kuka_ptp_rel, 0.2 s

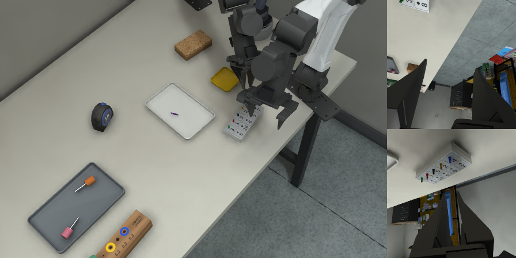R joints 72 32 75 32 92 -2, 236 210 100, 24 61 -76, -95 30 -6, 18. L joints -11 -25 121 54 95 8, 298 354 147, 48 18 -86, -35 94 0, 75. Camera 814 806 1120, -30 -47 -83, -79 61 -5

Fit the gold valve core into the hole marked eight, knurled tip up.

R: PTP_REL {A1 -1.47, A2 4.36, A3 -3.27, A4 0.66, A5 -1.25, A6 0.87}
